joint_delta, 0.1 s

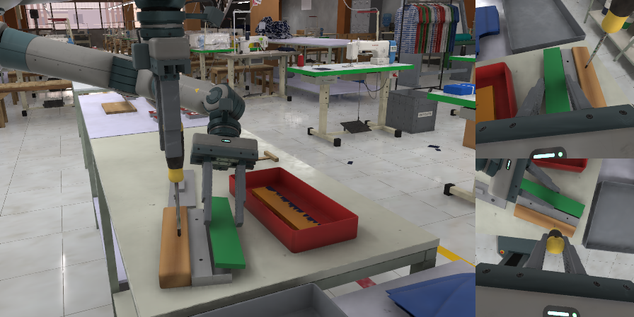R joints 110 62 -100 122 -78 92 -122, 490 -333 204, 0 0 -100, 3 -100 0, 31. L joints 75 -5 -88 61 -66 53 -45, 581 -308 49, -25 -70 -67, -97 18 17, 47. Torso joints 708. Base. Camera 384 -969 389, 31 90 -31, 94 -33 -2

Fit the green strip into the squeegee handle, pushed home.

R490504497516489490510469 L493498496499496495498490 B500500500
